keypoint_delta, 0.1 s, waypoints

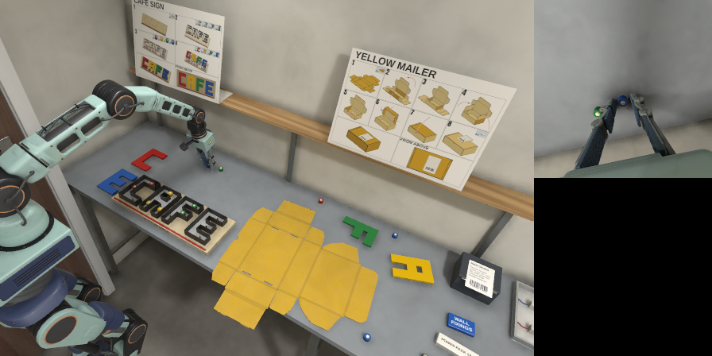R -211 956 1169, 11 98 18, -85 0 52, 33. Base. Camera 1760, 3 66 75, 100 -5 0

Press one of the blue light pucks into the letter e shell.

R500501500480500512521500487 B500500500
